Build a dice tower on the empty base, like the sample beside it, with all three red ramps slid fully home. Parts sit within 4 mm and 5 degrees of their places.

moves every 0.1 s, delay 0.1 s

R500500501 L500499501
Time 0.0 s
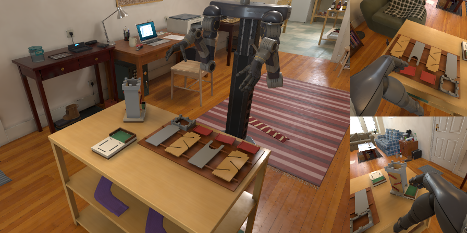C530 R505629654493573432401487495096t515488623i521606624m504606625r487607622l472604602e564662719 L589633569438575522502474597096t515512623i521394624m504394625r487393622l472396602e655651617

B502500497
B507499489
L500500501 B515497477
B522495466
B529493456
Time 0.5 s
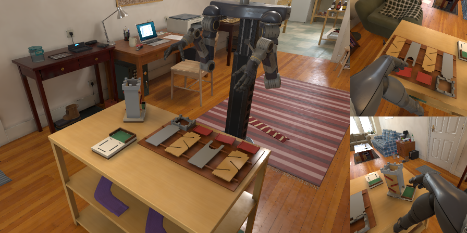C530 R498629658489573433401486501096t515488623i521606624m504606625r487607622l472604602e561662719 L577632568439575526508474596096t515512623i521394624m504394625r487393622l472396602e645650611

B534492447
R499500501 B539491438
B543490432
B547488427
B548487424
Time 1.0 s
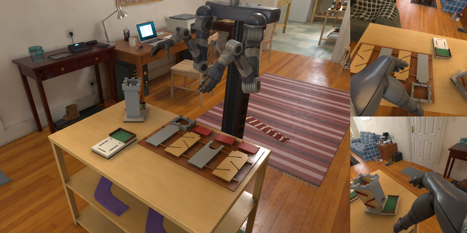C530 R472629674473573438404486525096t515488623i521606624m504606625r487607622l472604602e548662719 L527633568447575539531474591096t515512623i521394624m504394625r487393622l472396602e604650594

B549487422
B549488423
B548488424
B546488428
B543490433
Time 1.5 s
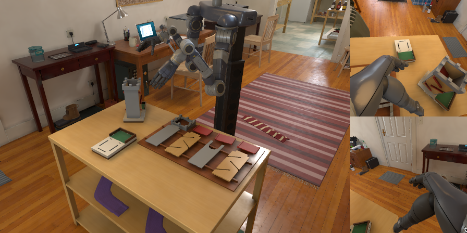C530 R447629703457573448415487551096t515488623i521606624m504606625r487607622l472604602e532662724 L469633586461575553556474579096t515512623i521394624m504394625r487393622l472396602e550651588

B538491440
B533492448
B527494457
B521496467
B514497478
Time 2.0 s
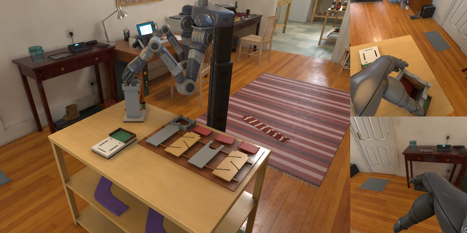C530 R435629725448573456426487566096t515488623i521606624m504606625r487607622l472604602e524662729 L435633606471575559570474567096t515512623i521394624m504394625r487393622l472396602e516651593

B507499490
hold
hold
hold
hold
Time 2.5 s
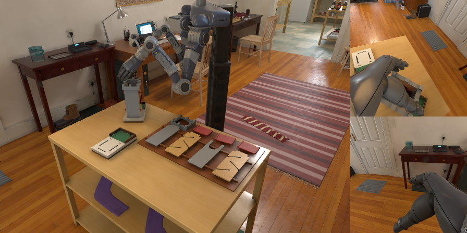C530 R435629727447573458427487567096t515488623i521606624m504606625r487607622l472604602e523662729 L433632607472575560571474566096t515512623i521394624m504394625r487393622l472396602e513651593

hold
hold
hold
hold
hold
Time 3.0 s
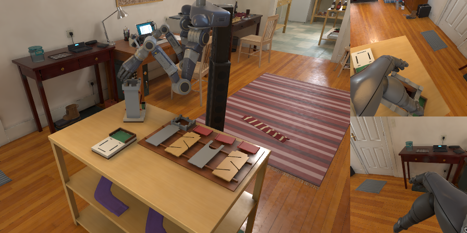C530 R435629727447573458427487567096t515488623i521606624m504606625r487607622l472604602e523662729 L433633607472575560571474566096t515512623i521394624m504394625r487393622l472396602e513651593

R501499500e493503500
Re485507501 L500499501e494503496
Re478510501 Le491504493
R500499501e473511502 L501498500e489505492
Re468512502 Le488506491
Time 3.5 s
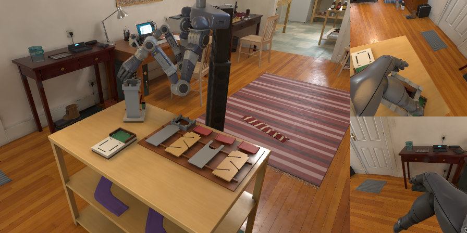C530 R434629727447573458427487568096t515488623i521606624m504606625r487607622l472604602e515666730 L433633608472575560571474566096t515512623i521394624m504394625r487393622l472396602e509652591

Re465512502 Le486506491
Re464510502 L501499501e486506491
Re466508502 Le487505492
Re470506502 Le489505493
Re475504502 L501500500e491504495
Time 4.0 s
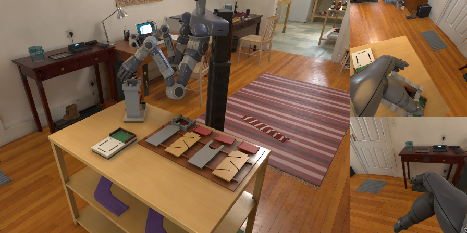C530 R434629727447573458428487568096t515488623i521606624m504606625r487607622l472604602e497671731 L433633608472575560571474566096t515512623i521394624m504394625r487393622l472396602e503656586

R502500501e482503501 Le493503496
Re491502500
R501500500
hold
hold
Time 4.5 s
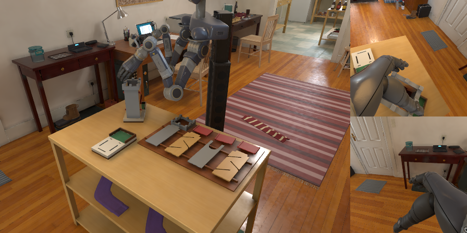C530 R435629727447573458427487568096t515488623i521606624m504606625r487607622l472604602e492672731 L433633607472575560571474566096t515512623i521394624m504394625r487393622l472396602e501656585

hold
Lt500502499i500497498m500499499
Lt500509496i500489495m500493497r500497498l500499499
Lt500516491i500481488m500485491r500489494l499493495
Lt498519487i500480486m500484489r500485491l499489492
Lt500515488i500489491m500484488r500485489l498482484
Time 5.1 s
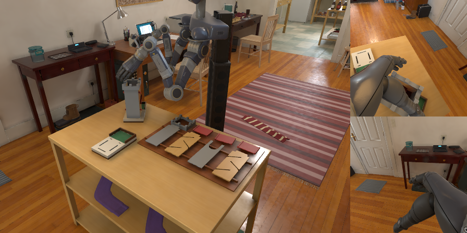C530 R435629727447573458427487568096t515488623i521606624m504606625r487607622l472604602e492672731 L433633607472575560571474566096t515528614i521378615m504380617r487383616l472391599e501657585

Lt499508492i500492492m500489491
Lm500494495r500493494
Lt500501498r500494495
Lt501498502i500503503m500503503r500499500l499498497
L499500493499496499500i500502502m500502501r500502502e501497494
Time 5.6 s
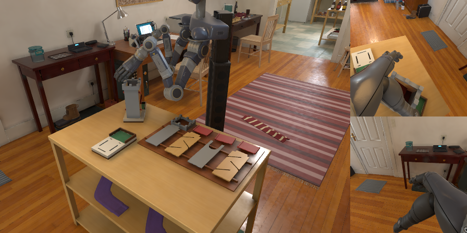C530 R435629727447573458427487568096t515488623i521606624m504606625r487607622l472604602e492672731 L433633607472575560571474566096t515535607i521371608m504370609r487371606l471380589e501657585

L497501483498490498500t501499501m500502502r500502502e504492487
L495502475498485496500t500496503i500503502m500502501r500501501e506488480
L493503471498483496500t500490507i500507504m500505502e507484477
L493503469497482496500t500499501i500501501m500501501e507482478
L493503469497482496500e503485485
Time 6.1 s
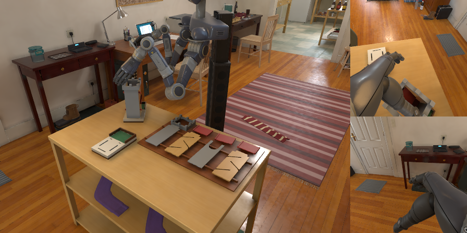C530 R435629727447573458427487567096t515488623i521606624m504606625r487607622l472604602e492672731 L429634593463580548549473583096t515528613i521377612m504375612r487373608l471380590e504650575

L493503469497482495500
L493504470497482495500
L493505472497482496500
L494507473496482496500
L496509474496482495500
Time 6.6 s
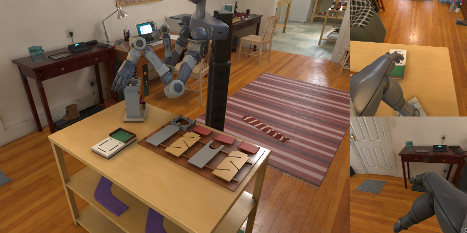C530 R435629727447573458427487568096t515488623i521606624m504606625r487607622l472604602e492672731 L424638576457585529516475596096t515532610i521374611m504374612r487373608l471380590e502645573

L497511475497482495500
L498513476497482496500e497495499
L500516477497482496500
L501518479497481496500
L502520481497482495500
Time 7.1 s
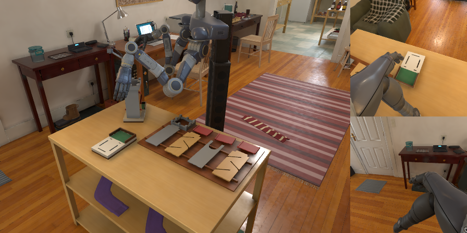C530 R435629727447573458427487567096t515488623i521606624m504606625r487607622l472604602e492672731 L423646562458590510480480596096t515532610i521374611m504374612r487373608l471380590e500643573

L503522482496482495500
L504524483496482496500
L505527484497482496500
L506528484497482495500
L507529485497482495500
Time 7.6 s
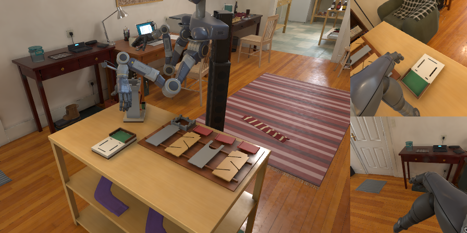C530 R435629727447573458427487568096t515488623i521606624m504606625r487607622l472604602e492672731 L425660551466594491447489584096t515532610i521374611m504374612r487373608l471380590e497645576

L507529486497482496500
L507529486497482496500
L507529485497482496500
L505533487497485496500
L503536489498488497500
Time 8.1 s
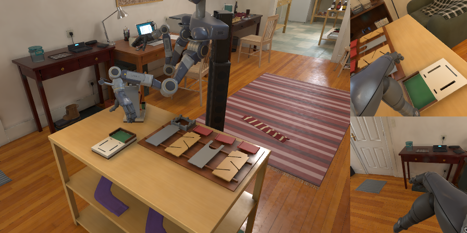C530 R435629727447573458427487568096t515488623i521606624m504606625r487607622l472604602e492672731 L429678543479595477422498563096t515532610i521374611m504374612r487373608l471380590e493646581

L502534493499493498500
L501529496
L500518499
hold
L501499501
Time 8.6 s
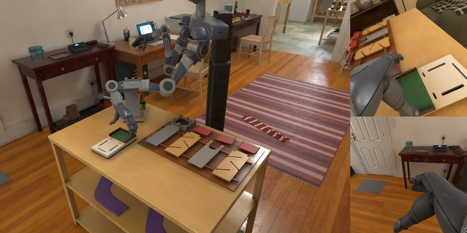C530 R435629727447573458427487568096t515488623i521606624m504606625r487607622l472604602e492672731 L429691540483595475418500558096t515532610i521374611m504374612r487373608l471380590e492648584

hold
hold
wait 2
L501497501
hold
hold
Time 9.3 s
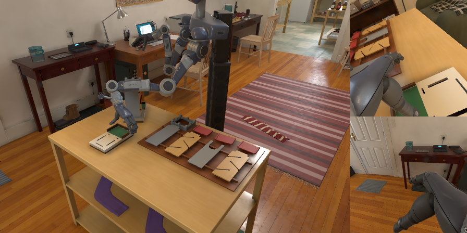C530 R435629727447573458427487568096t515488623i521606624m504606625r487607622l472604602e492672731 L429690540483595475418500558096t515532610i521374611m504374612r487373608l471380590e492648584

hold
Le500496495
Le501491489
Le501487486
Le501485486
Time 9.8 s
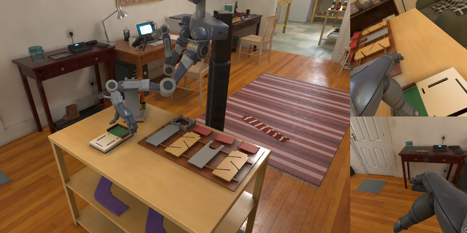C530 R435629727447573458427487568096t515488623i521606624m504606625r487607622l472604602e492672731 L429690540483595475418500558096t515532610i521374611m504374612r487373608l471380590e493645580

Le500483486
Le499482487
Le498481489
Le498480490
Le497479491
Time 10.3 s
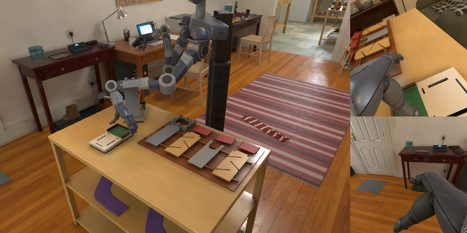C530 R435629727447573458427487567096t515488623i521606624m504606625r487607622l472604602e492672731 L429690540483595475418500558096t515532610i521374611m504374612r487373608l471380590e493635573

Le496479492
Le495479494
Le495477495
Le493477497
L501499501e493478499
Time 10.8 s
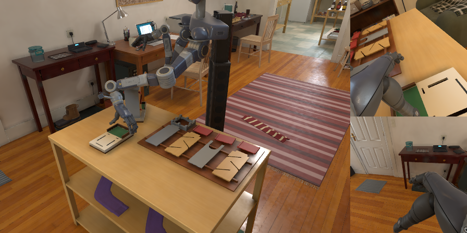C530 R435629727447573458427487568096t515488623i521606624m504606625r487607622l472604602e492672731 L429690540483595475418500558096t515532610i521374611m504374612r487373608l471380590e491623569

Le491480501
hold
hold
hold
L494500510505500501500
